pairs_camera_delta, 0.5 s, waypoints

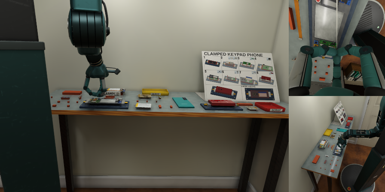R -220 2 846, -8 96 26, -24 24 -94, 0, tips 0 -9 137, 8 5 137, -5 3 136. Base. Camera 296, 3 -96 -28

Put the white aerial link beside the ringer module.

position x=+6 y=-27 z=-1 rotation rx=+5.4 ry=+15.6 rz=+5.5 thumb thumb_x=+0 thumb_y=+11 thumb_z=-7 index index_x=-14 index_y=-8 index_z=-11 middle middle_x=+10 middle_y=-6 middle_z=-10 | base forward=+0 left=+0 turn_left=+0.0
